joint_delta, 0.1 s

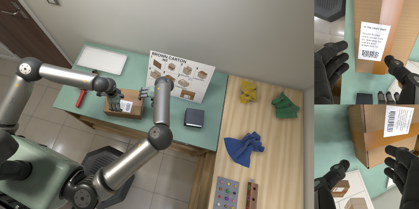R joints 109 32 -128 70 -53 51 30, 625 -203 172, -14 48 -87, -26 83 50, 64, tips 0 -41 145, 23 40 146, 0 41 147, -23 40 146. L joints 113 -1 -110 86 -70 25 14, 511 -68 199, 0 -2 -100, 96 29 -1, 65, tips 0 42 145, 23 -41 146, 0 -40 147, -23 -41 147. Torso joints 750. Base. Camera 256 -444 1224, 31 15 -94, 42 -91 0

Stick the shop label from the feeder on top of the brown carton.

R533526489515468516472506t500496500i500503500m500503500r500503500 L545576493613517510533505t500503500i500499500m500498500r500499500 B500500500
